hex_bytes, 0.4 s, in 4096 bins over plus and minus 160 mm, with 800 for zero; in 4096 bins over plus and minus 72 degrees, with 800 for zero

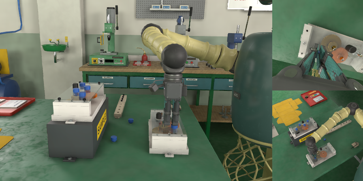R 131 317 817, 1 100 0, 4 0 100, 7. Base. Camera 1271, 0 25 97, 100 -2 0

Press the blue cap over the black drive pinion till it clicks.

80180188D800800800ECF800800800
